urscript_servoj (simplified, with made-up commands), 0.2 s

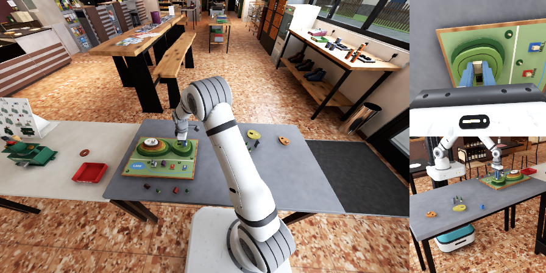R joints -35 44 94 0 42 124, 537 330 75, 0 0 -100, -100 -3 0, 17. Torso joints 556. Base. Camera 3 157 746, 67 6 -74, 9 -100 0
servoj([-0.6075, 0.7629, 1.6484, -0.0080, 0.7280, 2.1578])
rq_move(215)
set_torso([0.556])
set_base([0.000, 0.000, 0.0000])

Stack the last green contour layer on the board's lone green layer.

servoj([-0.6069, 0.7625, 1.6506, -0.0076, 0.7248, 2.1550])
rq_move(234)
